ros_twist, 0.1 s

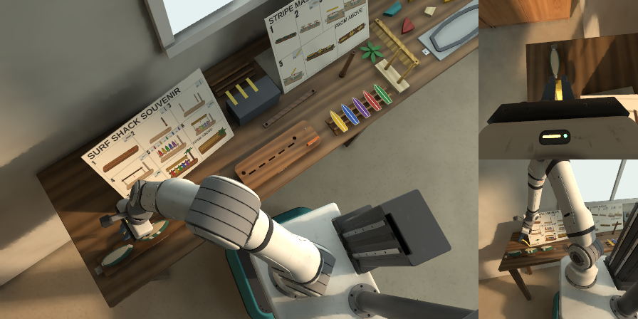R 481 -273 155, 56 13 -82, 22 -98 0, 12. Base. Camera 207 -57 1184, -11 -28 -96, -93 38 -1

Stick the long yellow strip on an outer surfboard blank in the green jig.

twist: {linear: {x: 0.000, y: 0.000, z: 0.000}, angular: {x: 0.00, y: 0.00, z: 0.00}}
gripper: {position: 0.009}
cmd_vel: {linear: {x: 0.000, y: 0.000}, angular: {z: 0.00}}
